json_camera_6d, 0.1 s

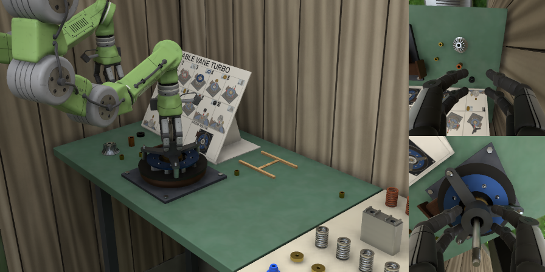R -95 17 1628, 3 92 40, 16 39 -91, 49, tips 19 -33 146, 18 33 146, -18 33 146, -18 -32 146. L -308 -152 1858, 3 92 40, -64 -29 71, 29, tips 19 23 147, 18 -22 147, -18 -23 146, -18 23 147. Base. Camera 773, -3 -92 -40
{"right": {"position": [-0.095, 0.017, 1.628], "rotation": [0.987, -0.088, 0.135, 0.159, 0.387, -0.908], "gripper": 0.049, "thumb": [0.019, -0.033, 0.146], "index": [0.018, 0.033, 0.146], "middle": [-0.018, 0.033, 0.146], "ring": [-0.018, -0.032, 0.146]}, "left": {"position": [-0.308, -0.152, 1.858], "rotation": [-0.769, 0.276, -0.576, -0.638, -0.288, 0.714], "gripper": 0.029, "thumb": [0.019, 0.023, 0.147], "index": [0.018, -0.022, 0.147], "middle": [-0.018, -0.023, 0.146], "ring": [-0.018, 0.023, 0.147]}, "base": [0.000, 0.000, 0.000]}

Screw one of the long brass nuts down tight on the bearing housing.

{"right": {"position": [-0.097, 0.002, 1.622], "rotation": [0.987, -0.089, 0.135, 0.159, 0.387, -0.908], "gripper": 0.049, "thumb": [0.018, -0.033, 0.146], "index": [0.018, 0.033, 0.146], "middle": [-0.018, 0.033, 0.146], "ring": [-0.018, -0.033, 0.146]}, "left": {"position": [-0.307, -0.152, 1.859], "rotation": [-0.769, 0.276, -0.576, -0.638, -0.288, 0.714], "gripper": 0.029, "thumb": [0.019, 0.023, 0.147], "index": [0.018, -0.023, 0.147], "middle": [-0.018, -0.023, 0.146], "ring": [-0.018, 0.023, 0.146]}, "base": [0.000, 0.000, 0.000]}
